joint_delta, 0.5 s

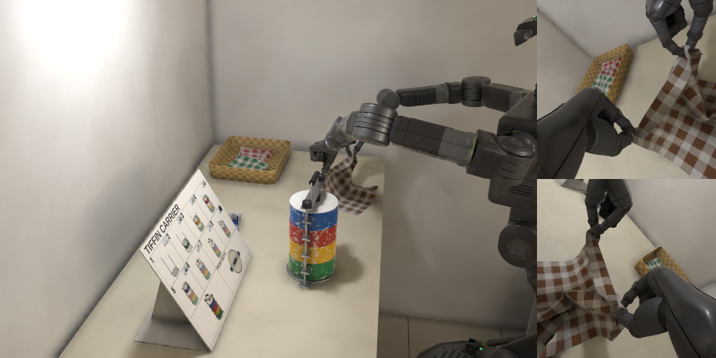R joints 85 34 -90 75 91 -42 -8, 615 -101 134, 7 8 -99, 68 73 10, 0, tips 16 41 123, 19 55 124, 7 45 62, -10 43 56, -22 41 51. L joints 106 24 -124 81 77 -27 43, 619 74 133, 9 -5 -99, -87 48 -10, 0, tips 10 -41 124, 18 -48 125, 6 -45 63, -10 -43 56, -22 -42 51. Torso joints 300. Base. Camera -273 1585 954, 54 -72 -44, -80 -60 0

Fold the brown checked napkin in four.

R494494498488491511503500t501516494i501483493m500500500r500500500l500500500 L487495503481506505485500t508479491i503521489m500500500r500500500l501501501 B500500500
